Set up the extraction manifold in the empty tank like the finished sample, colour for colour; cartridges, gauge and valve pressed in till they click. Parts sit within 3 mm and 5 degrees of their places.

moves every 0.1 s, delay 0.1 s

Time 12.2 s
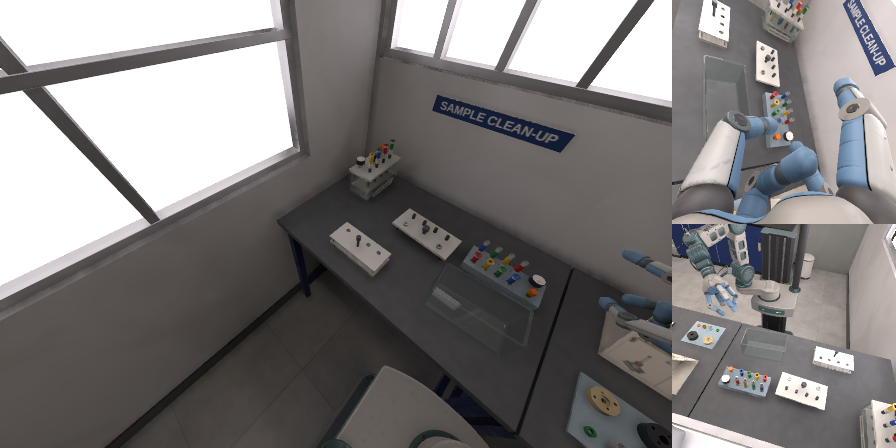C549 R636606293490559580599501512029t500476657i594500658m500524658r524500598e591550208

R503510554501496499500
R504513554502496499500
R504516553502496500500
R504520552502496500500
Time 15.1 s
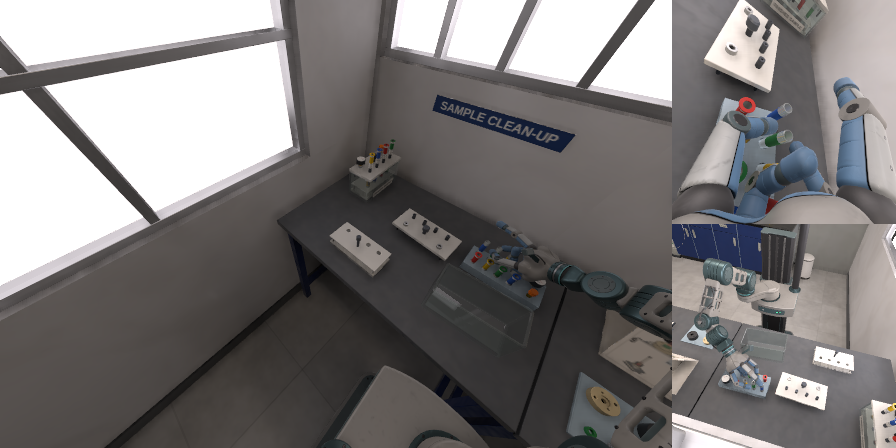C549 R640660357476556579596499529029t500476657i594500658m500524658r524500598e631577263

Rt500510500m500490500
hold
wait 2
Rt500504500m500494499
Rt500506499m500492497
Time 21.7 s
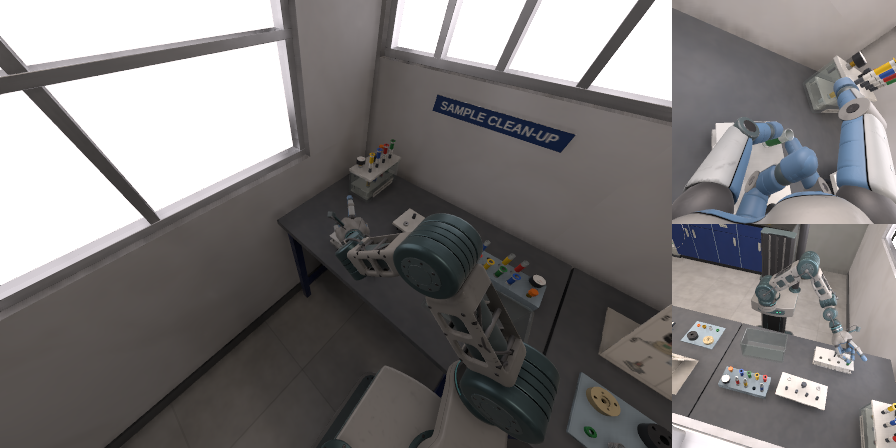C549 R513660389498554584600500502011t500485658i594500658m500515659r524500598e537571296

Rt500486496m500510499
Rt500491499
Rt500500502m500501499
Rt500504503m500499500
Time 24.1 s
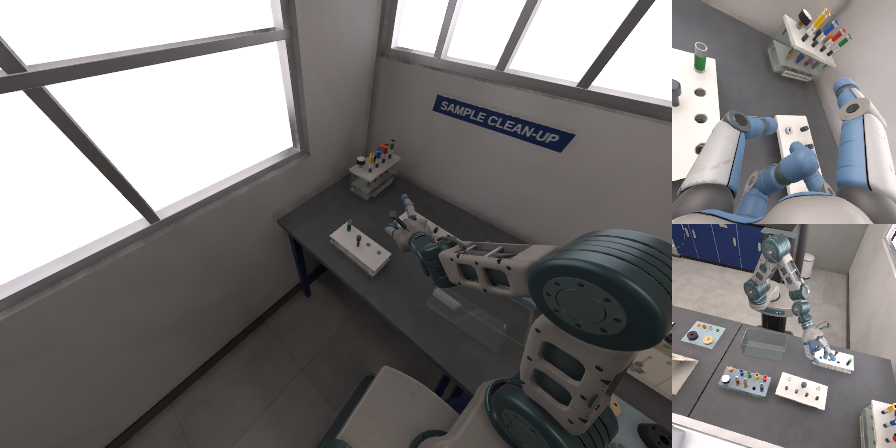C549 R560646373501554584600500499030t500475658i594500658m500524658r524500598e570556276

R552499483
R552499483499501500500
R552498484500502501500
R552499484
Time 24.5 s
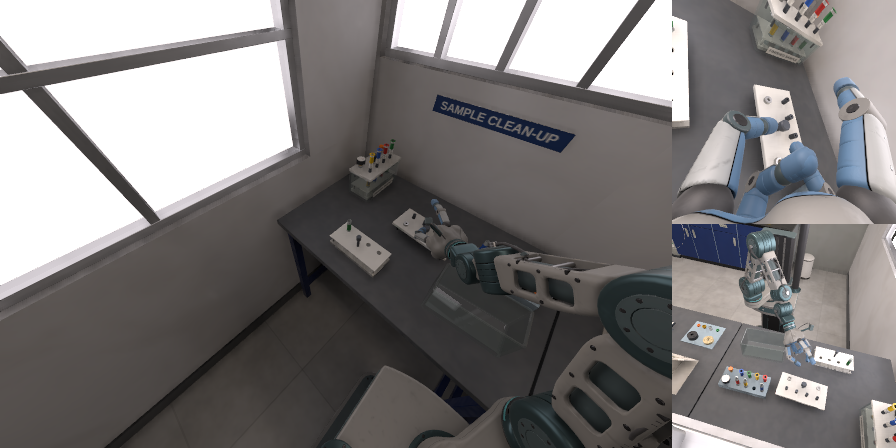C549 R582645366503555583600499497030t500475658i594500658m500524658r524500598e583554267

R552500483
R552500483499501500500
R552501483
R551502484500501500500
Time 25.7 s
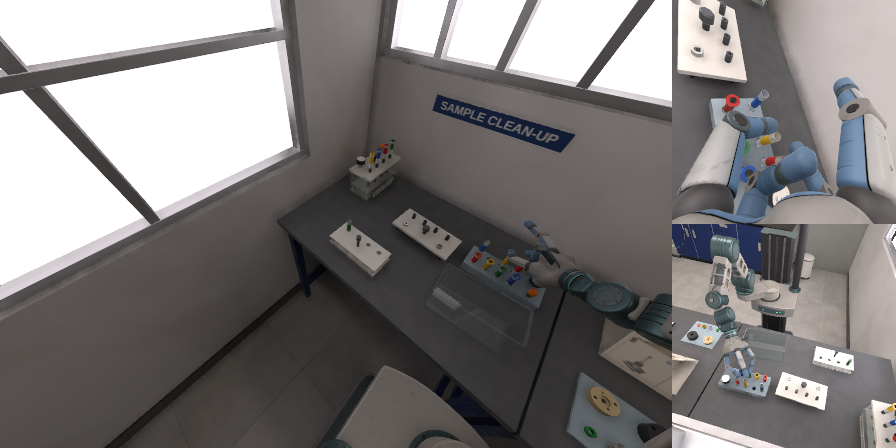C549 R644648346506556583600500493030t500476658i594500658m500524658r524500598e616561250

R517508494500501500500
R510507497
R504504499
hold
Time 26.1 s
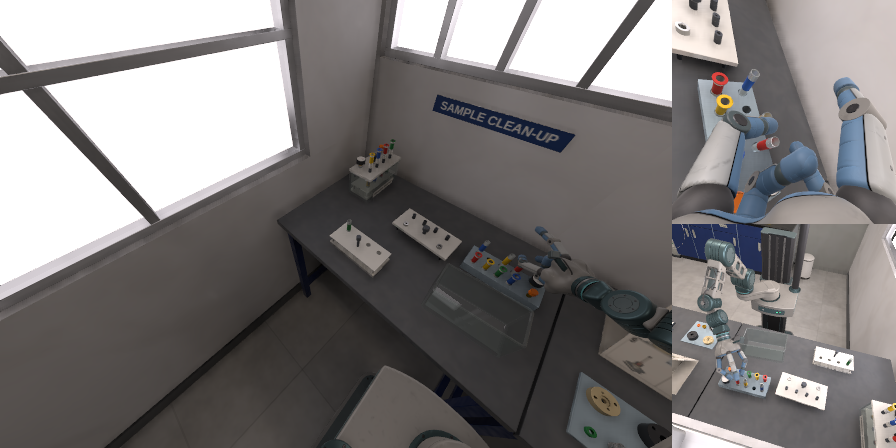C549 R653651343507556583600500492030t500476658i594500658m500524658r524500598e622564250

hold
R500507500e502505499
R500513500
R500516499
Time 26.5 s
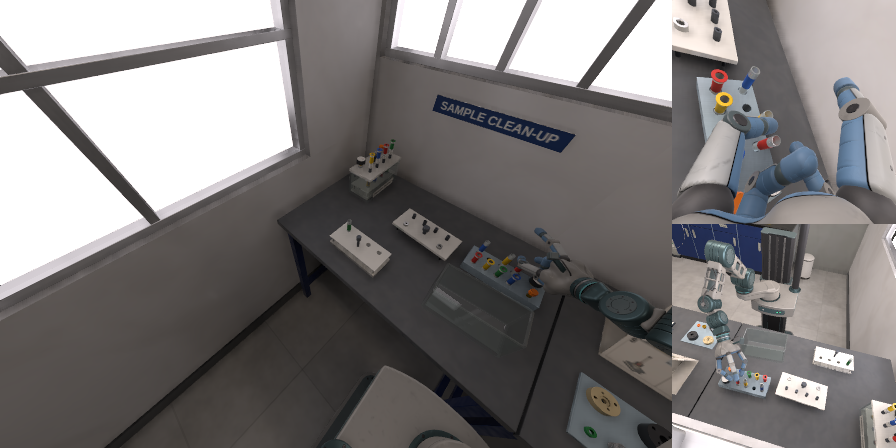C549 R653654343507556583600500491030t500476658i594500658m500524658r524500598e622565250

R500516500
R500513500
R500508500
hold
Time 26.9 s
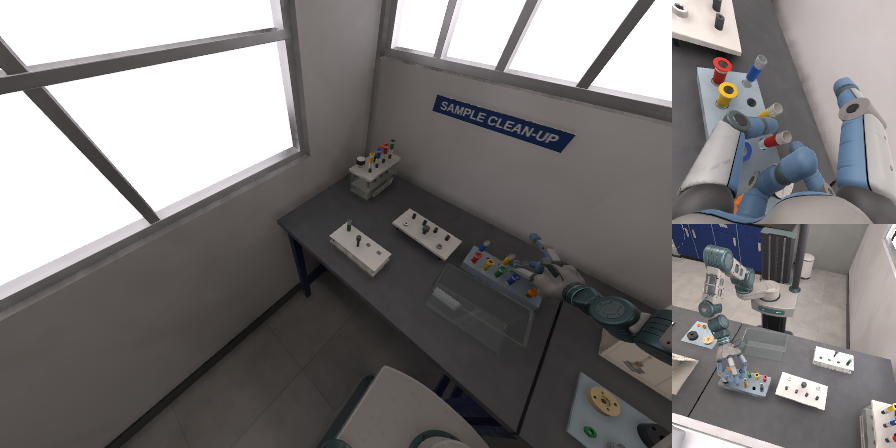C549 R654659343507556583600500492030t500476658i594500658m500524658r524500598e625569252

hold
hold
Rt500511500m500489500
hold
Rm500491500
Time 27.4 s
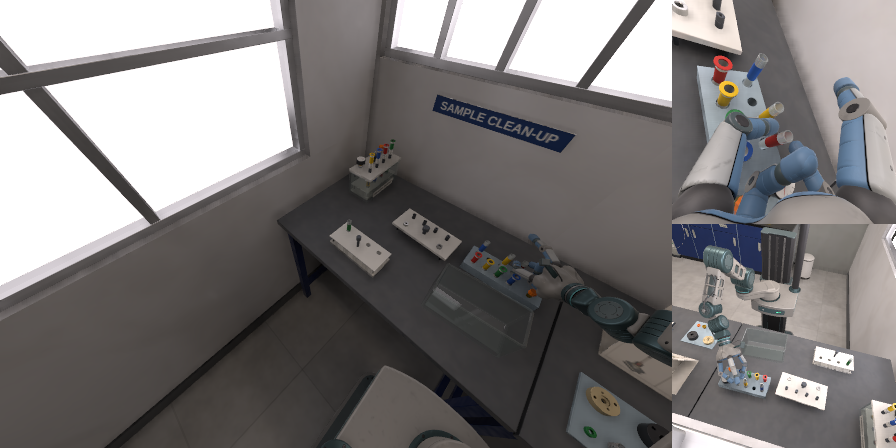C549 R654660343507556583600500492021t500480658i594500658m500520658r524500598e625569252

hold
Rt500504499m500495499
Rt500505498m500492497
Rt500506497m500490496
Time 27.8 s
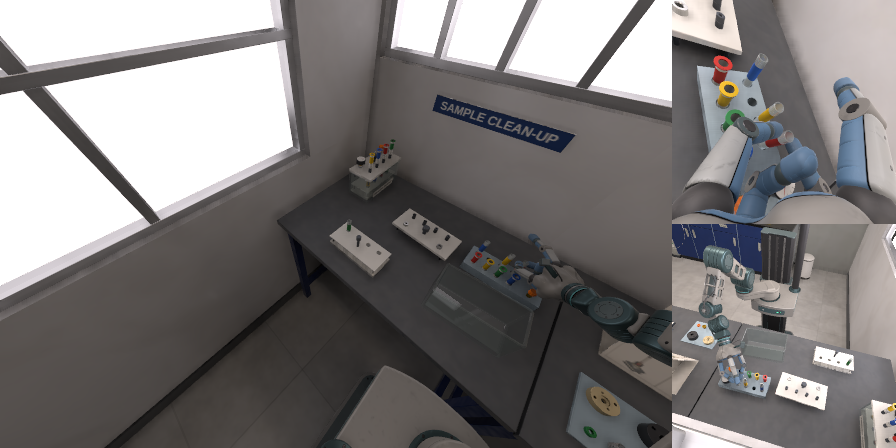C549 R653660343507556583600500492012t500485658i594500658m500516659r524500598e625569252

Rt500507496m500488494
Rt500508496m500487493
Rt500508496m500485492
hold
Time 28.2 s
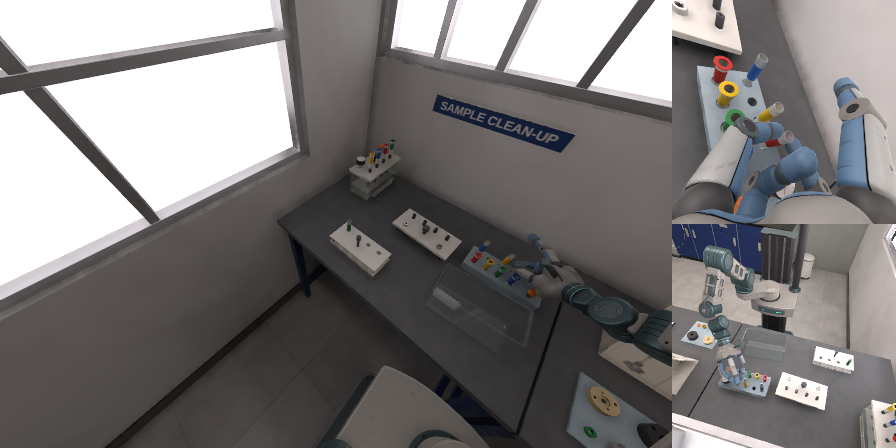C549 R653660343507556583600500492011t500486658i594500658m500515658r524500598e625569252

hold
R500490500
R500478500
R500464500
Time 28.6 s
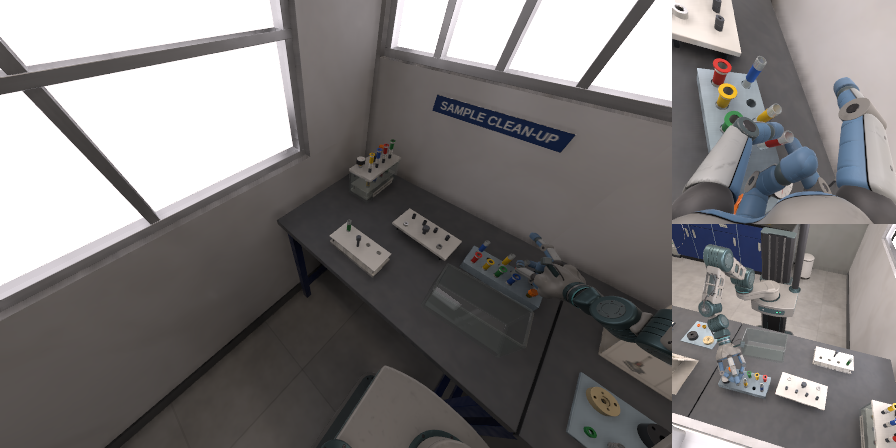C549 R653659343507556583600500492011t500486658i594500658m500515658r524500598e625568251

R498456501
R489453503500499500500
R479454506500498500500
R467460510500496500500
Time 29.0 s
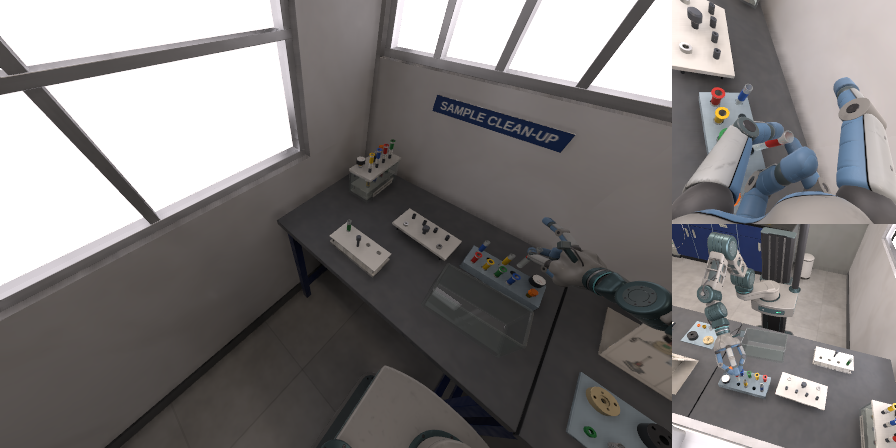C549 R650639344506556583600500492011t500486658i594500658m500515658r524500598e617560245

R459468512500496500500
R454475513500496500500
R451479514500495500500
R450483514500495500500
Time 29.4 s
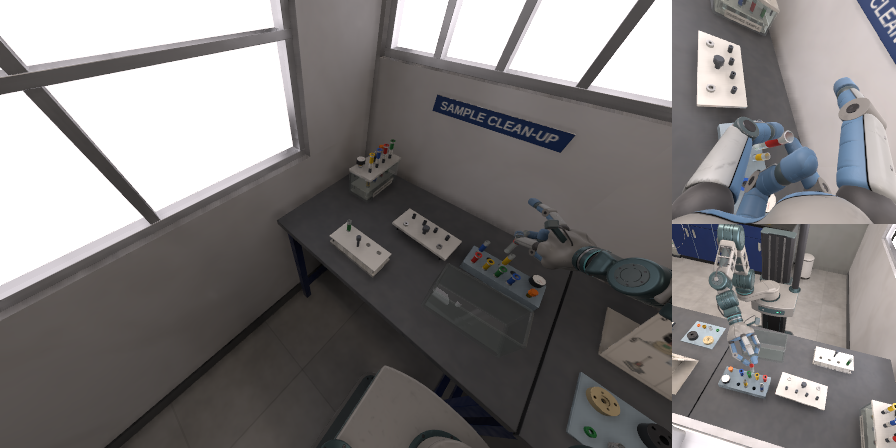C549 R633626349502556583600500498011t500486658i594500658m500515658r524500598e605553241

R449486515500495500500
R448488515500495500500
R448491515500495500500
R448493514500495500500
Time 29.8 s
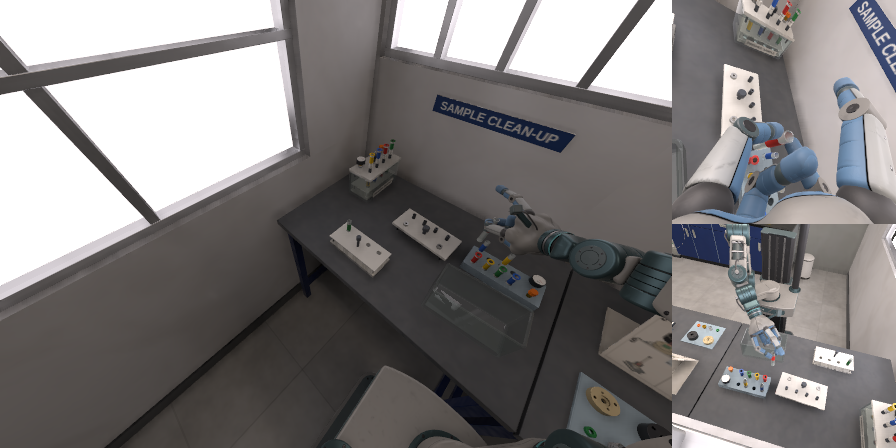C549 R611620355496556583600500505011t500486658i594500658m500515658r524500598e596551240

R448495515500495500500
R447496515499495500500
R447498515500495500500
R447499515500495500500
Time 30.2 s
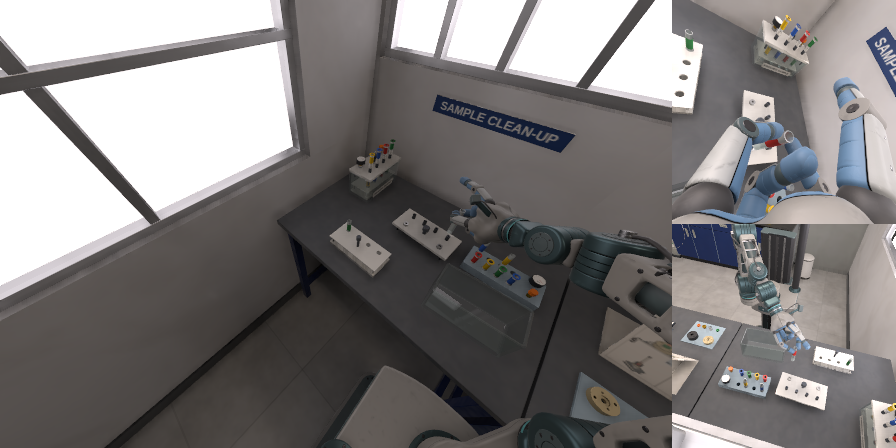C549 R588618362490556582599500512011t500486658i594500658m500515658r524500598e591550243

R448501515500495500500
R448502515500495500500
R448504515500495500500
R447506514500495500500e488504524
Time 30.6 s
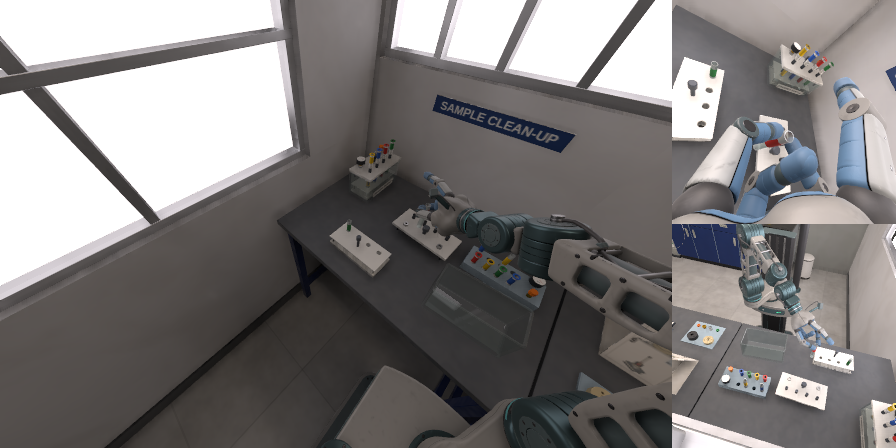C549 R565619368483556581598500520011t500486658i594500658m500515658r524500598e587550250

R447509514500495500500
R449511514501496500500
R449514515501495500500
R451519514500495500500
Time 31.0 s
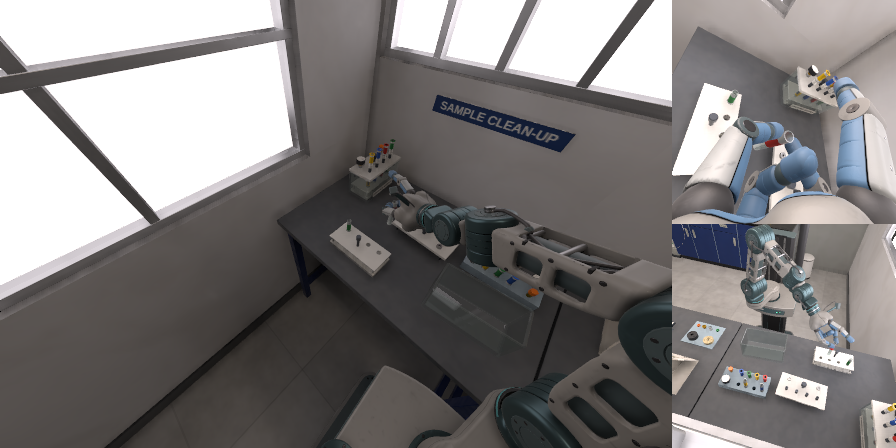C549 R546622374479556580597500526011t500486658i594500658m500515658r524500598e580551261

R455524512500496500500
R462530510501497500500
R472535508501497500500
R485533504
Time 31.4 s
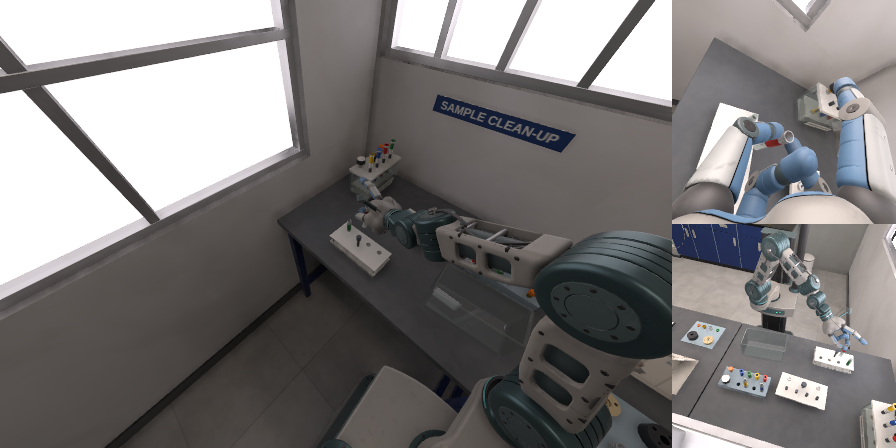C549 R525634380474556579595500532011t500486658i594500658m500515658r524500598e570554274

R496529501
R500522499
R501514499
R500506499
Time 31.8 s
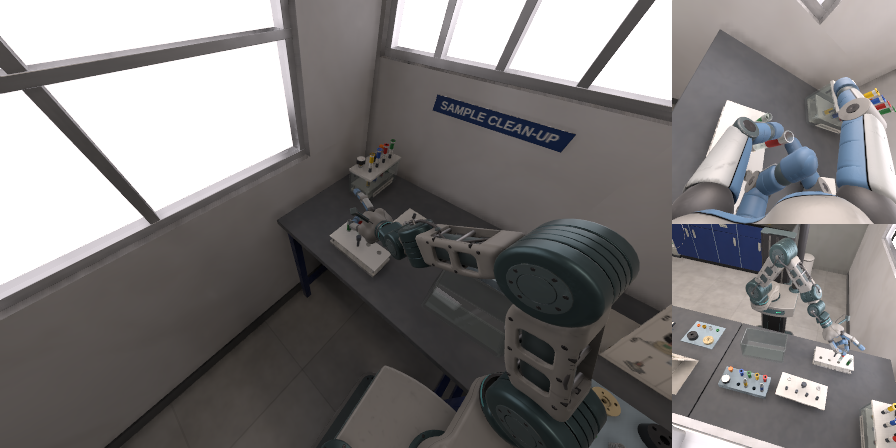C549 R522645380473556578594500533011t500486658i594500658m500515658r524500598e564559282

hold
R500500500
hold
R500501500
R500505500
R500509500
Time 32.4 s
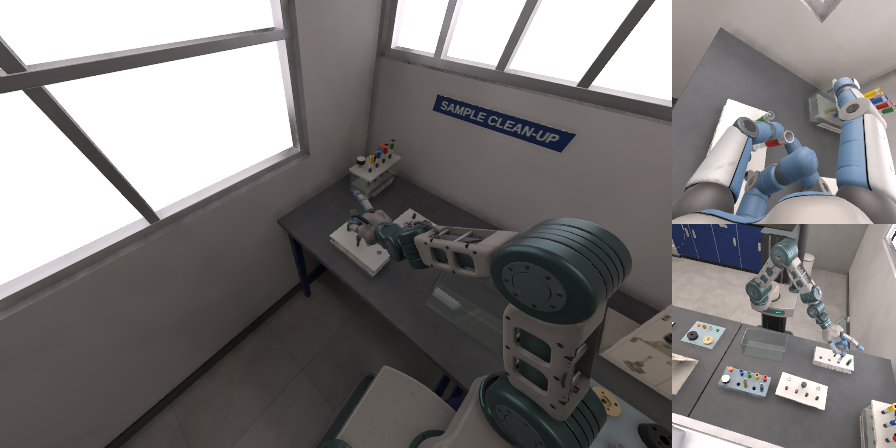C549 R522646380473556578594500533011t500486658i594500658m500515658r524500598e563559283

R501513501
R501515500
R500520500
R500523500
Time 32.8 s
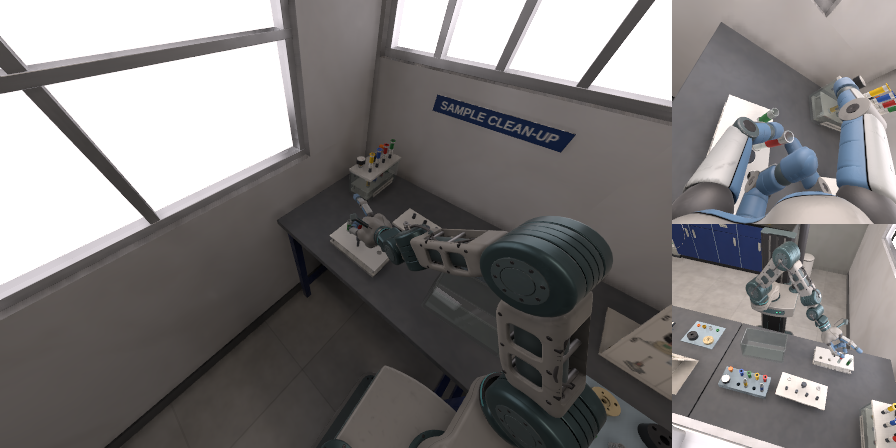C549 R522650381473556578594500533011t500486658i594500658m500515658r524500598e562561286

R500520500
R500514499e497509505
R500507499
hold
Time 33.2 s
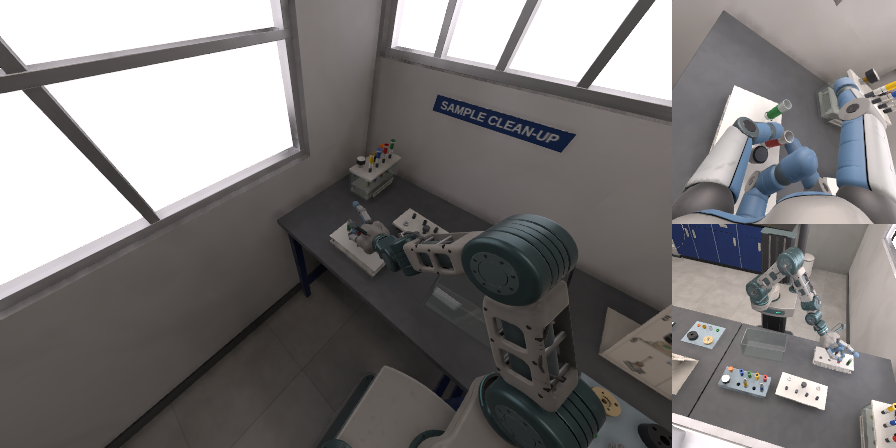C549 R522660380473556578594500533011t500486658i594500658m500515658r524500598e559566290

hold
Rt500489500m500511500
Rt500484497m500510499
Rt500486496m500510499
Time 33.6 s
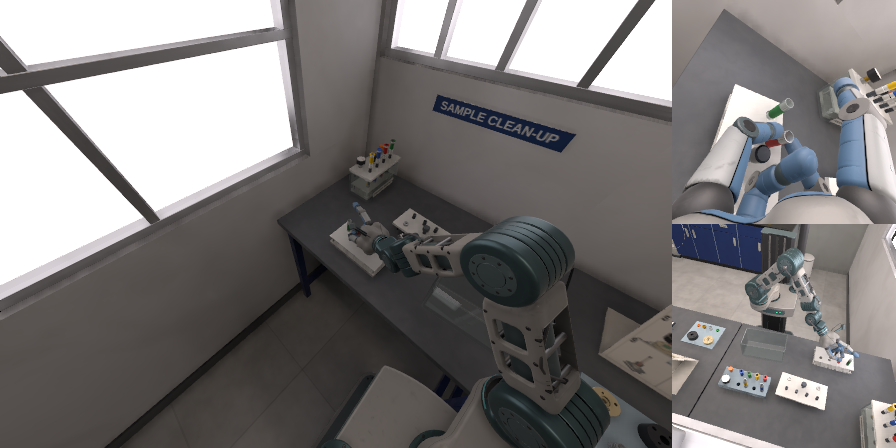C549 R522660380473556579594500533011t500485658i594500658m500515658r524500598e559566290

Rt500491499m500508500
Rt500501502m500502500
Rt500504503
Rt500505502m500498500
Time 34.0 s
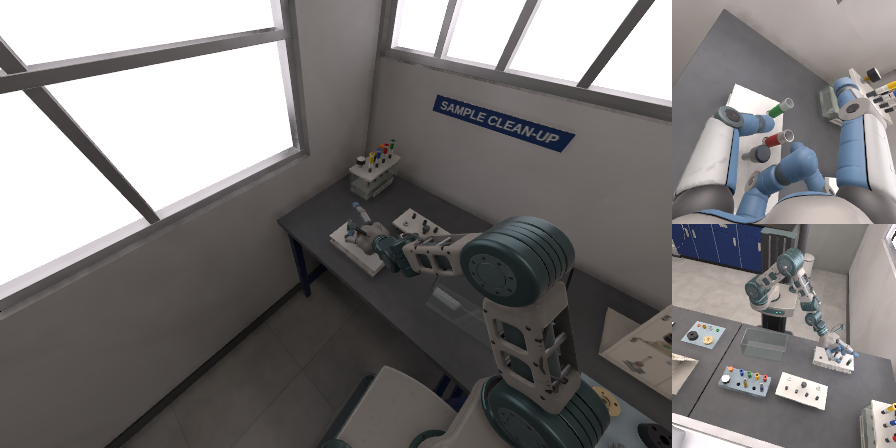C549 R522660380473556578594500533037t500470655i594500658m500526657r524500598e559566290

hold
Rt500502500
hold
hold
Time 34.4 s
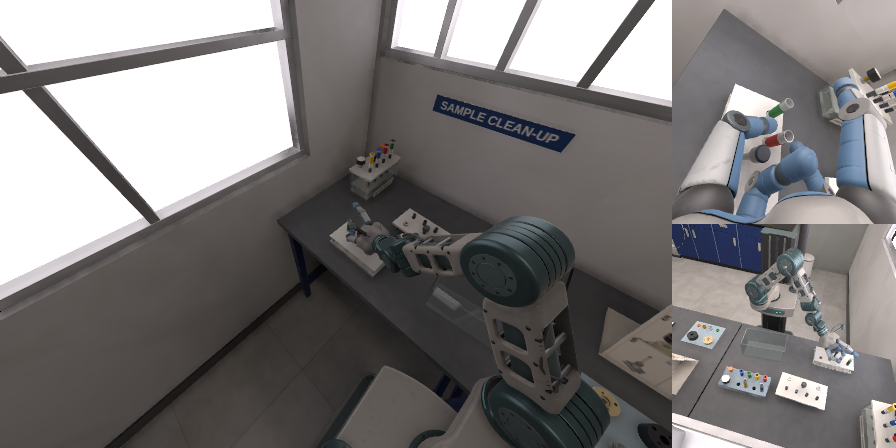C549 R522660380473556578594500533031t500475658i594500658m500525657r524500598e559566290

hold
hold
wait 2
R500491500
R501482500
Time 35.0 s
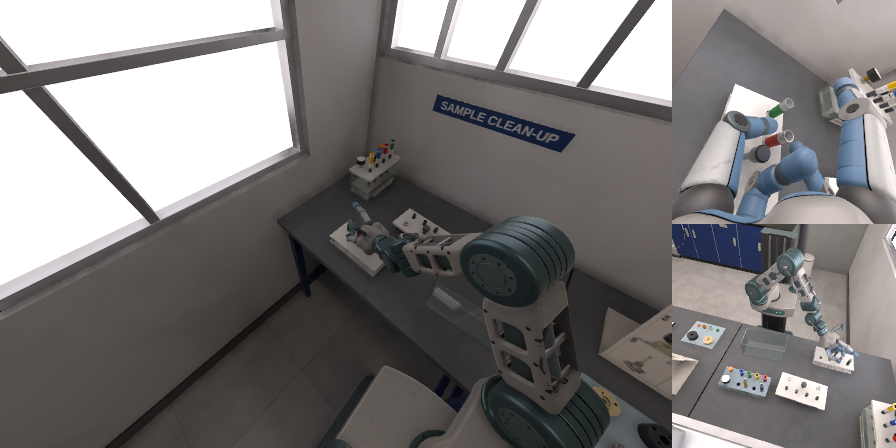C549 R522660380473556578594500533030t500476658i594500658m500524657r524500598e559566290

R506479499
R514481498
R528483496500501500500
R542485494
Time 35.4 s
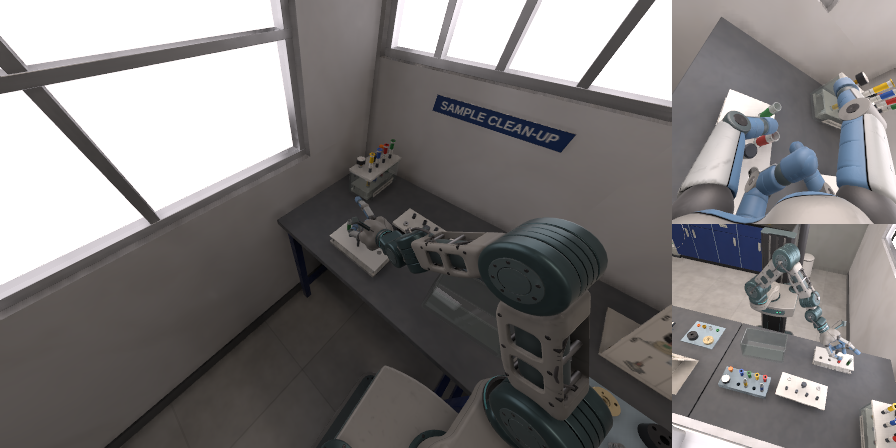C549 R525652380473556578594500533030t500476658i594500658m500524657r524500598e564562286

R550488492
R553491492500501500500
R553494492
R553495493
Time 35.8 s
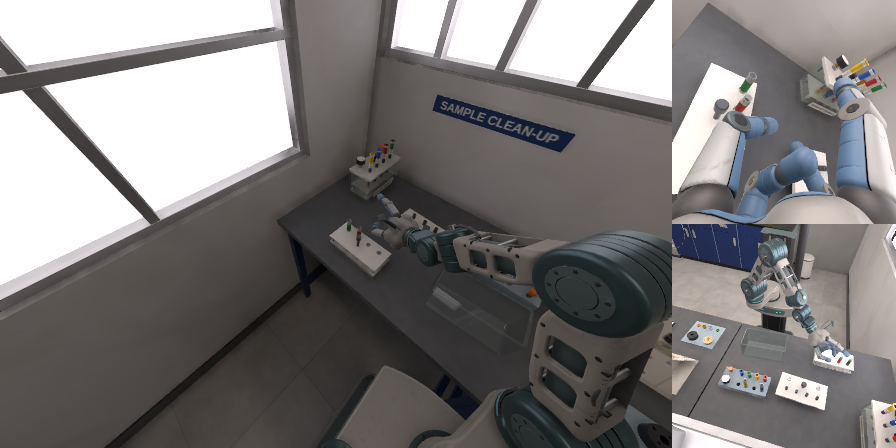C549 R545647377474556579595499531030t500476658i594500658m500524657r524500598e576558278

R554496493499501501500
R554497492
R553498492500501500500
R554499492
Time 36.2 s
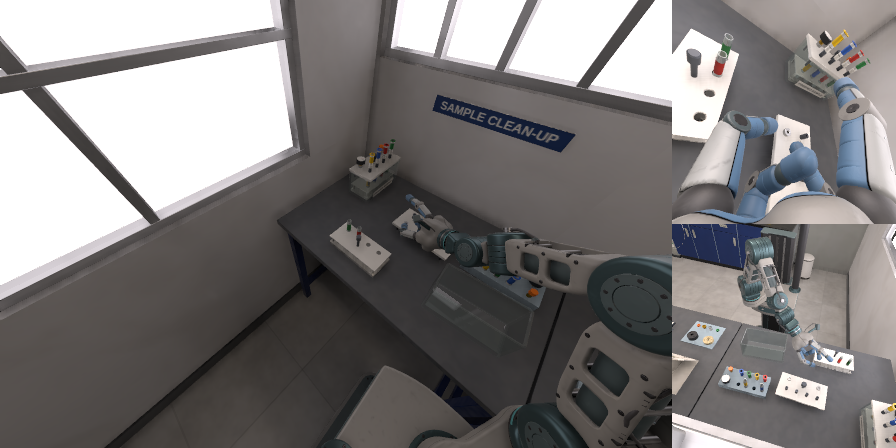C549 R568645373475556579595500530030t500476658i594500658m500524657r524500598e589558272

R554499492500501500500
R554500492
R553501493500501500500
R554502493
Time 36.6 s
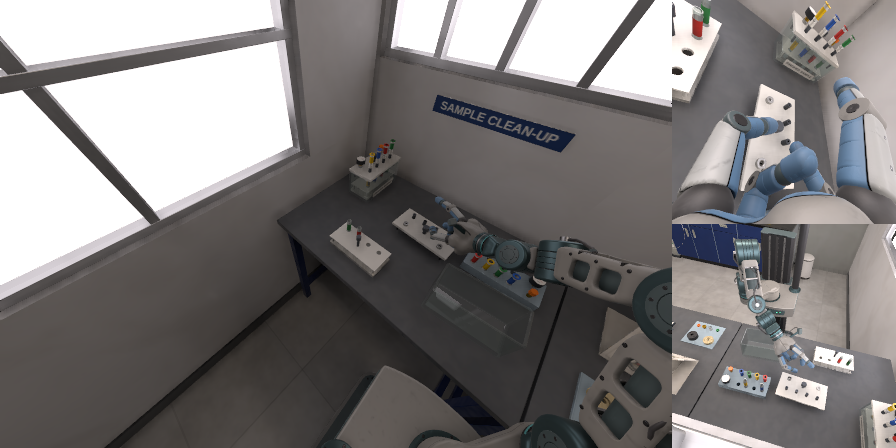C549 R588645370476556580596500529030t500476657i594500658m500524657r524500598e600559267

R554503492500501501500
R553504492
R550506493500501500500
R545507494
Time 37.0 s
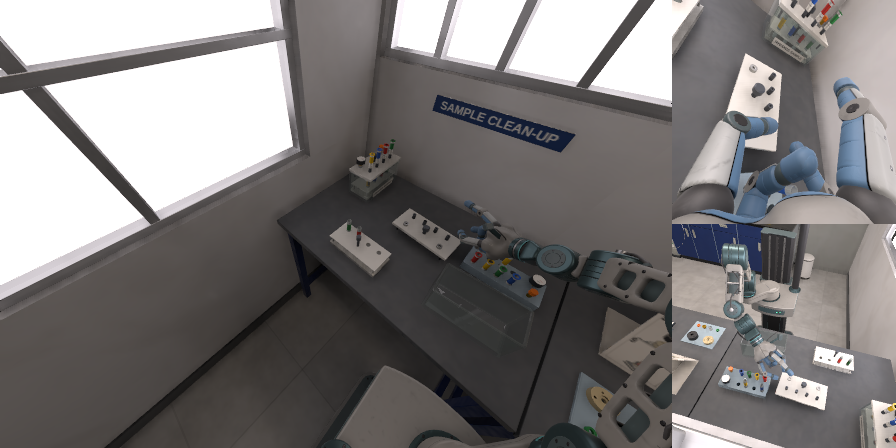C549 R613646366477556580596500528030t500476657i594500658m500524657r524500598e612564265

R537508494500501500500
R529509495
R518509498
R509508499500501500500
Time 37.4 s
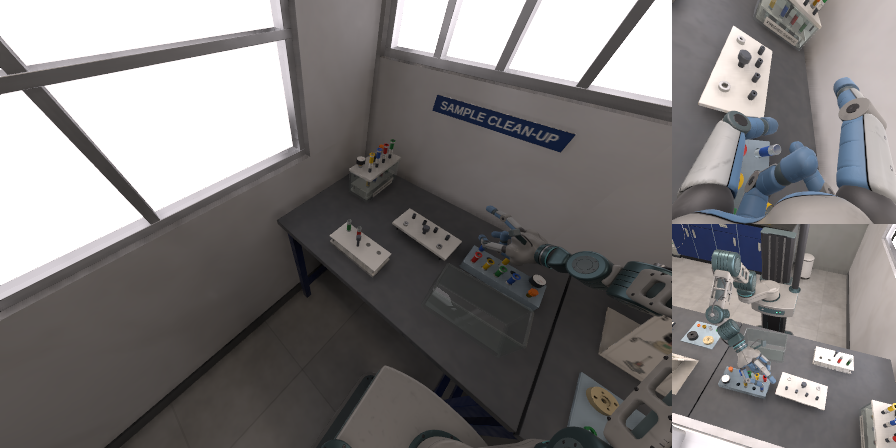C549 R630650364478556580596500527030t500476657i594500658m500524657r524500598e621569265

R503505500
R501501500e500502497
hold
hold
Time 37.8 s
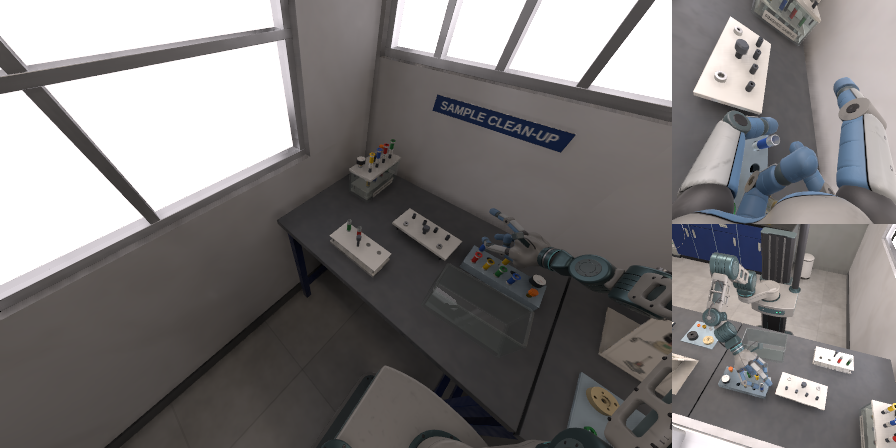C549 R632652363478556580597500526030t500476657i594500658m500524657r524500598e623571264

hold
R500506500
R500512500
R500516500
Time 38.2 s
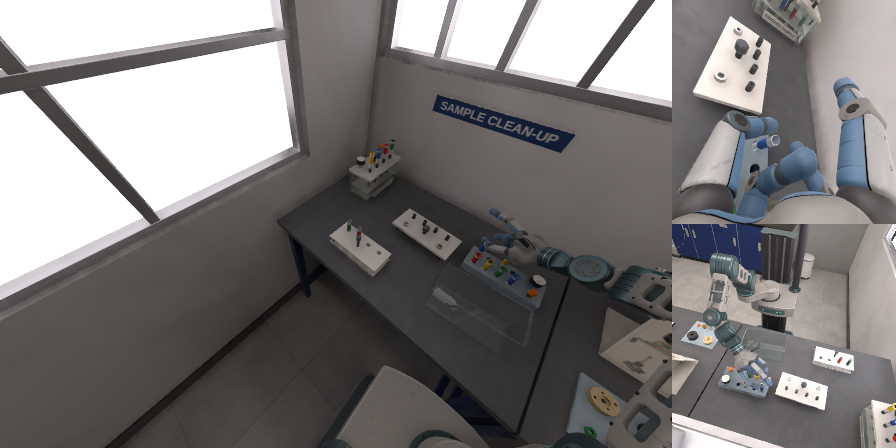C549 R632653363478556580597500526030t500476657i594500658m500524657r524500598e624572265

R500516501
R499512500
R500508500
hold
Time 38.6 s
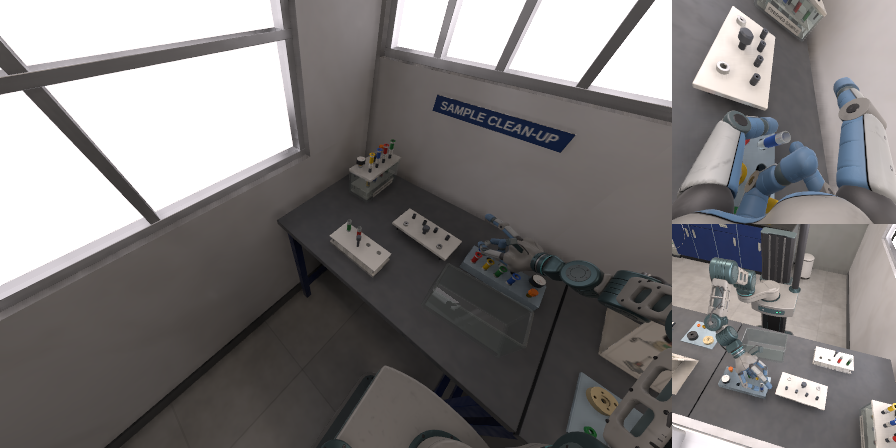C549 R632659364478556580597500526030t500476657i594500658m500524657r524500598e625575267

hold
hold
hold
Rt500511500m500489500
hold
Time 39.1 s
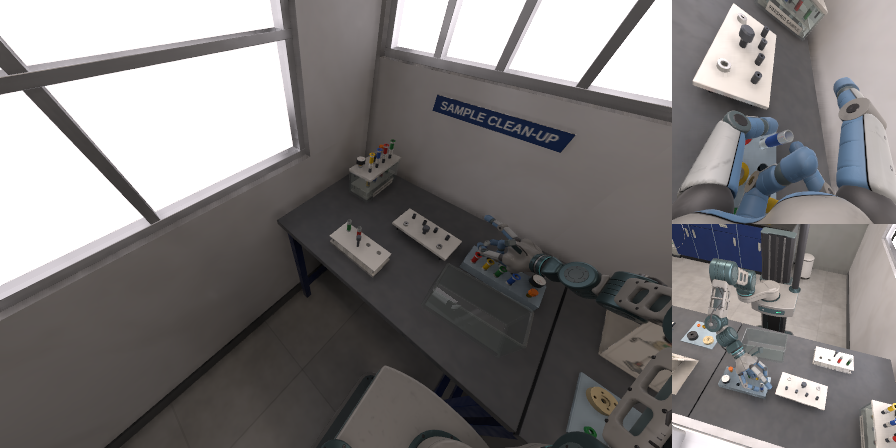C549 R632660364478556580597500526030t500476657i594500658m500524657r524500598e626576267

Rm500491500
Rt500503500
Rt500504499m500494499
Rt500505498m500491497
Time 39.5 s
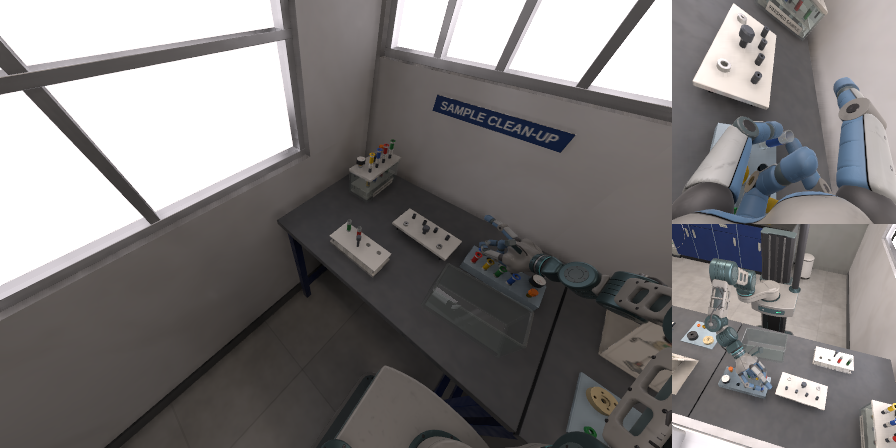C549 R632660364478556580597500526013t500485658i594500658m500517658r524500598e626576267

Rt500506497m500489496
Rt500507496m500487494
Rt500508495m500486492
Rt500508495m500485491
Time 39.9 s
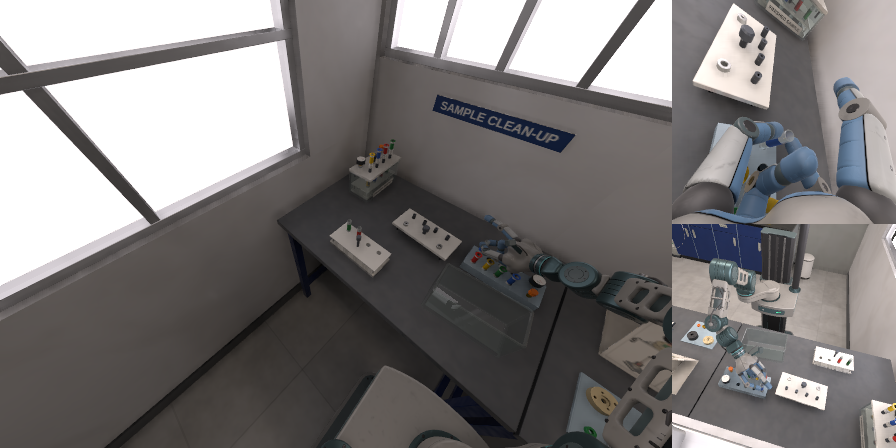C549 R632660364478556580597500526011t500485658i594500658m500516659r524500598e626576267

hold
hold
R500490500
R499481500
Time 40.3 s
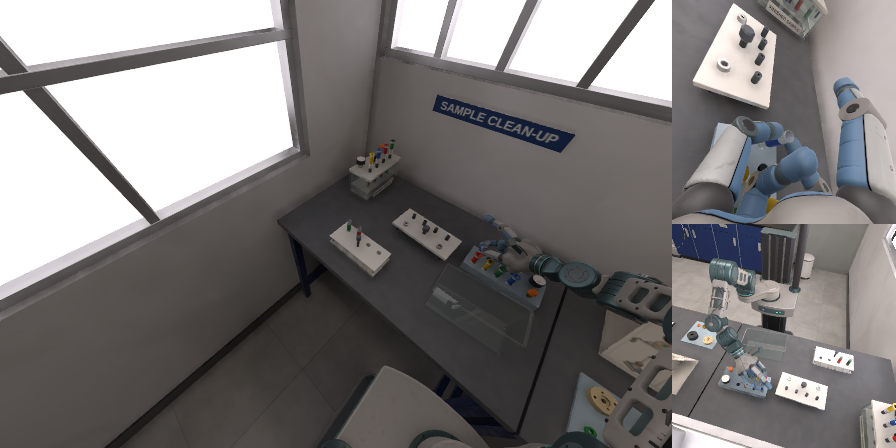C549 R632660364478556580597500526011t500486657i594500658m500515658r524500598e626576267

R498475500
R495473501500499500500
R484475501500497500500
R471478502500496500500
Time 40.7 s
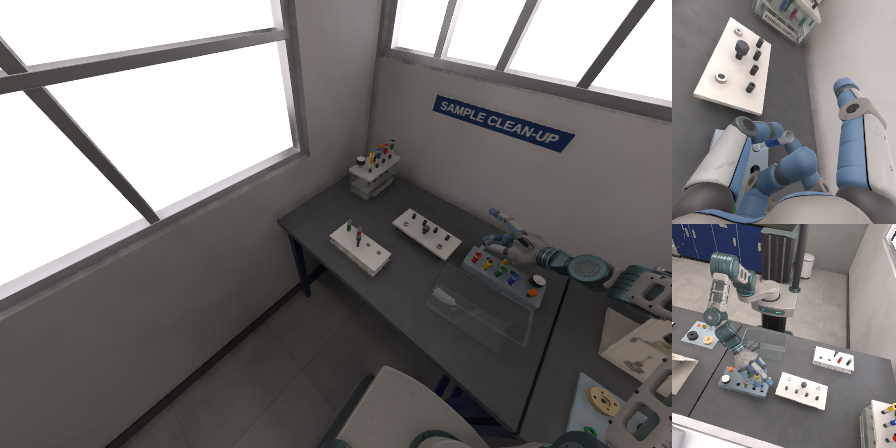C549 R632652364478556580597500526011t500486657i594500658m500515658r524500598e622570264

R459482504500494500500
R452485504500493500500
R449489504500493500500
R448491504500493500500
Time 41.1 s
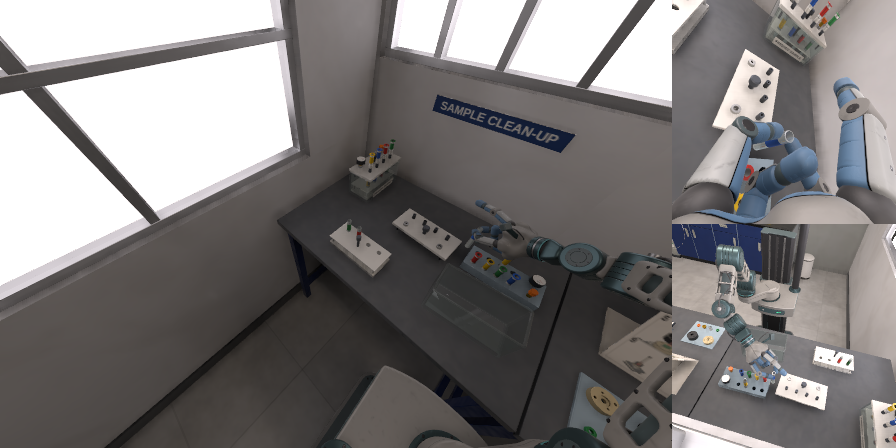C549 R618643365473556578595500533011t500486657i594500658m500515658r524500598e614564263

R448494504500492501500
R448495504500492501500
R448496504500492500500
R447497504500492500500e483499505
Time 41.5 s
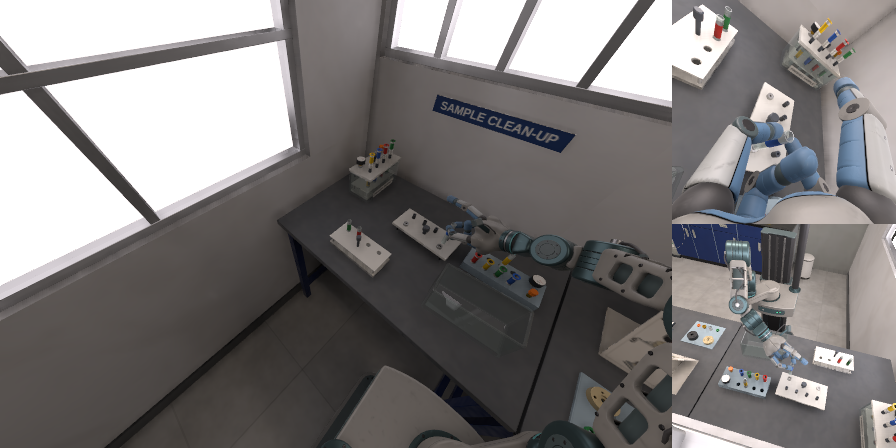C549 R593639367463556575590501544011t500486657i594500658m500515658r524500598e606560265

R447498505500492500500
R448499504500493500500
R448500505500493500500
R448501504500493500500
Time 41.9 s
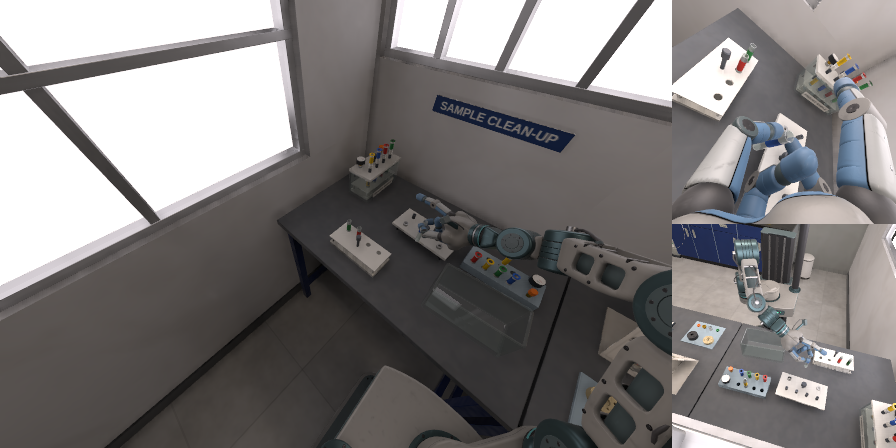C549 R570638369455556570584500554011t500486657i594500658m500515658r524500598e598560268

R448502504500492500500
R449504504500493500500
R452506504500493500500
R458507503500494500500
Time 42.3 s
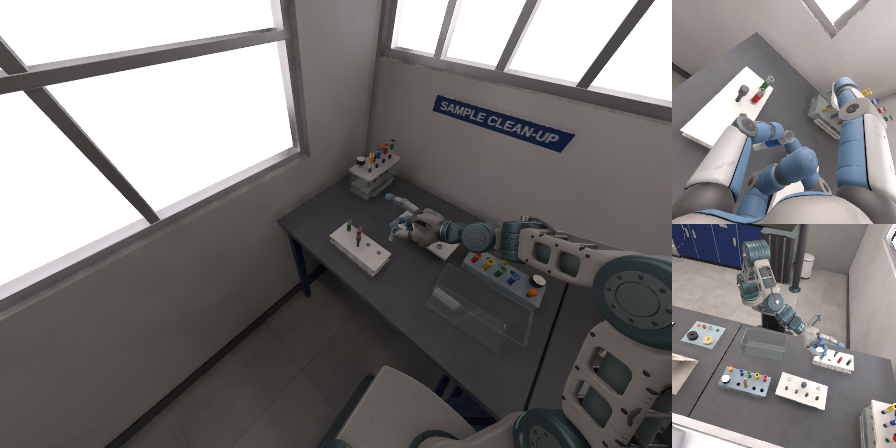C549 R548639371448556565578500562011t500486657i594500658m500515658r524500598e590560274

R467509503500495500500
R476511502500497500500
R487511501
R496509500
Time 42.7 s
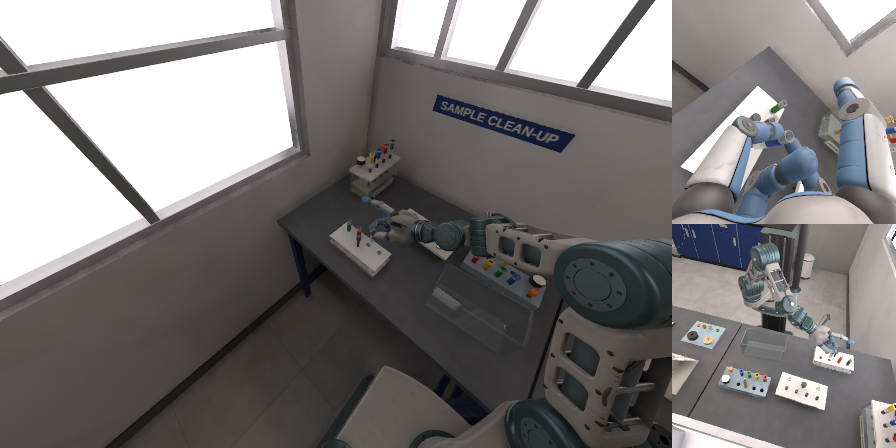C549 R534643372444556561574500568011t500486657i594500658m500515658r524500598e584561280

R500506499
hold
hold
hold
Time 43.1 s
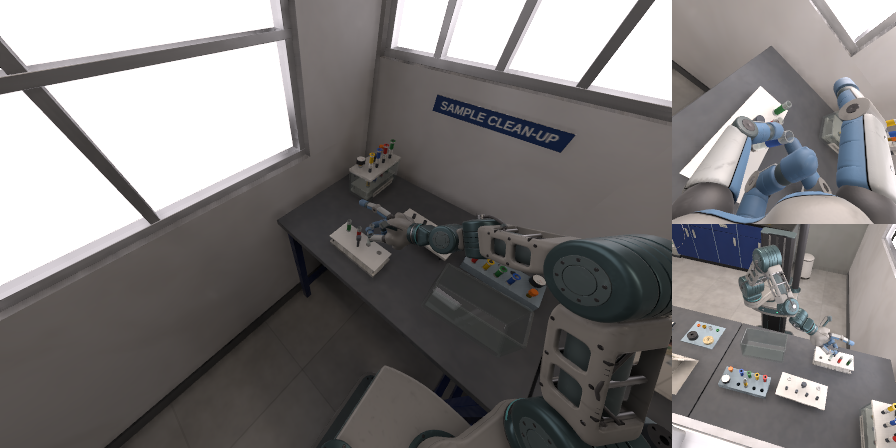C549 R531646372444556561573500568011t500486657i594500658m500515658r524500598e583562282

R501502500501500500500
R501505500502500499500
R500509500502499499500
R499511500
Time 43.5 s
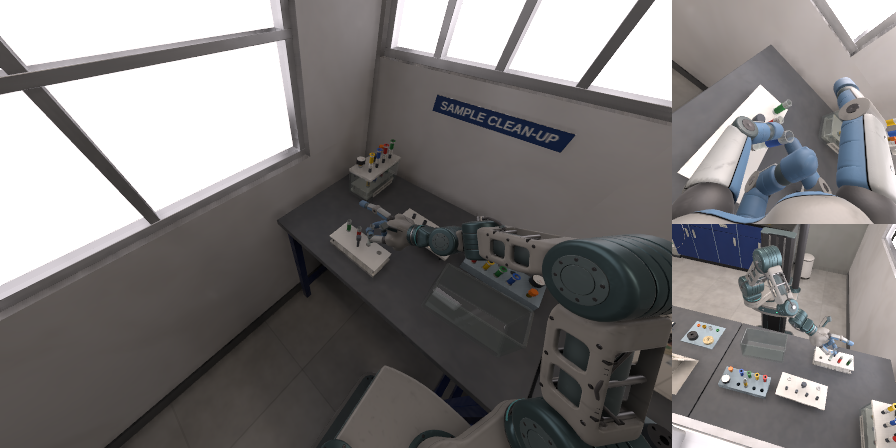C549 R532647372444556561573499568011t500486657i594500658m500515658r524500598e583563282

R500514500
R500517499
R500520500
R500520500
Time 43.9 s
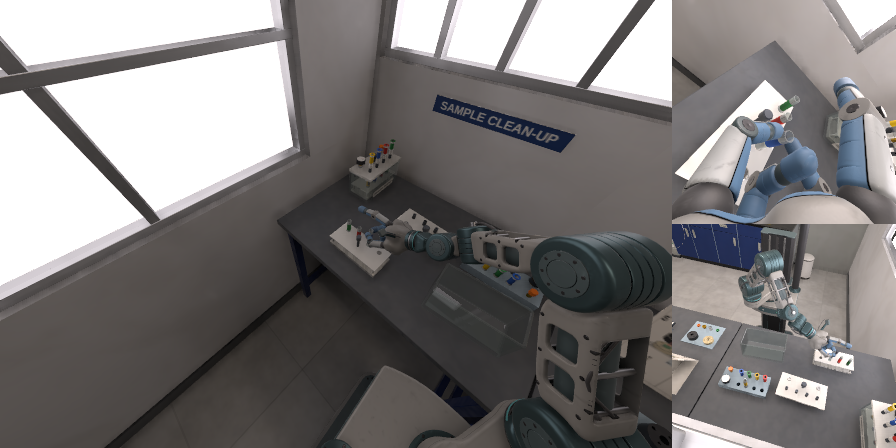C549 R531654372443555561573498569011t500486657i594500658m500515658r524500598e583566286

R500516500
R501510500
R501505500
R500501500
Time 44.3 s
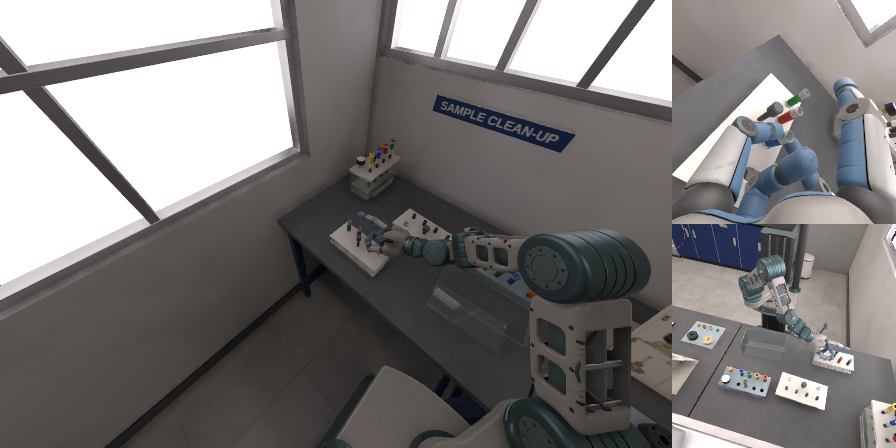C549 R531660372443555561573498569011t500486657i594500658m500515658r524500598e583569290

hold
hold
Rt500486499m500510499
Rt500483498
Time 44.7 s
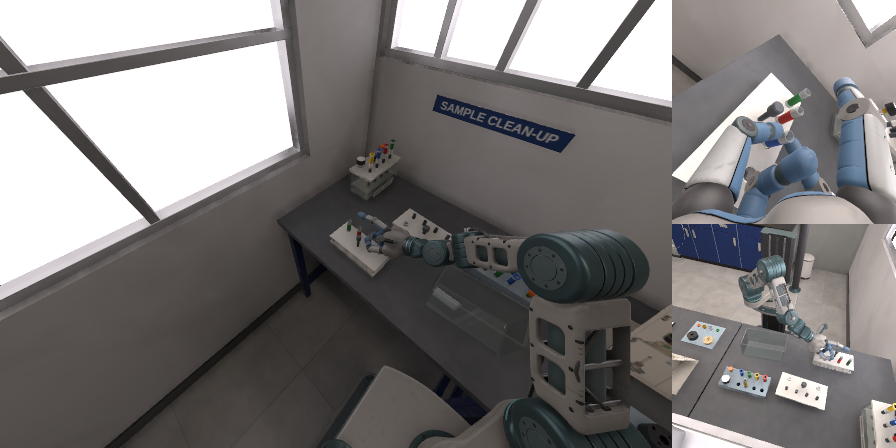C549 R531660372444555561573498569011t500485657i594500658m500515658r524500598e583569290

Rt500485496m500510499
Rt500494500m500508500
Rt500503502m500502501
Rt500505503m500500501
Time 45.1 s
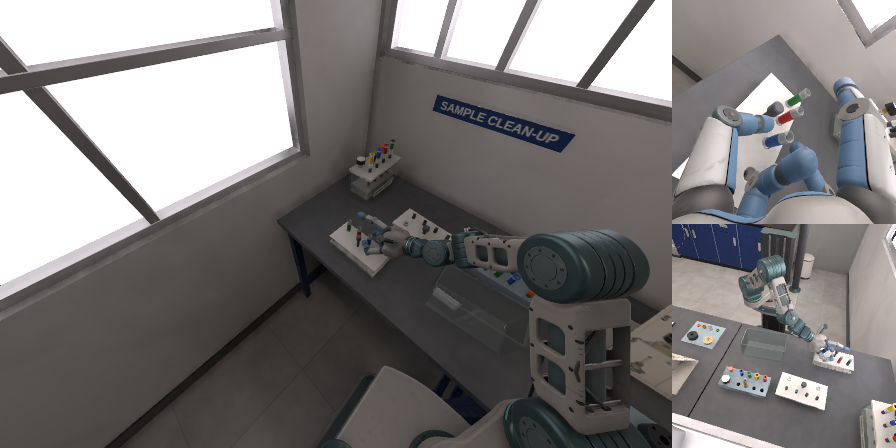C549 R531660372444555561573498569037t500470655i594500658m500526657r524500598e583569290

Rt500505502
Rt500503501
Rm500499500
hold
